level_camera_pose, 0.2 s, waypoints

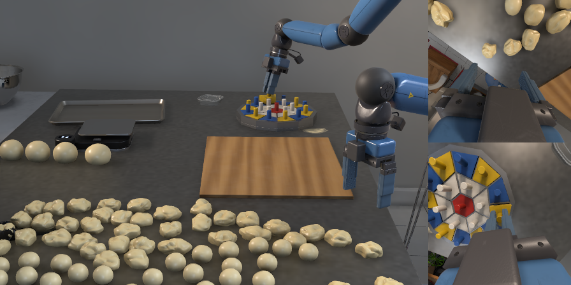R 195 566 2194, -25 96 -16, -51 1 86, 14. L 311 523 1189, 0 100 0, -47 0 88, 94. Base. Camera 644, 0 33 94, 100 0 0
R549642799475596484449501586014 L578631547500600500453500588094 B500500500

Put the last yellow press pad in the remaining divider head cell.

R549641799475596484449501586007
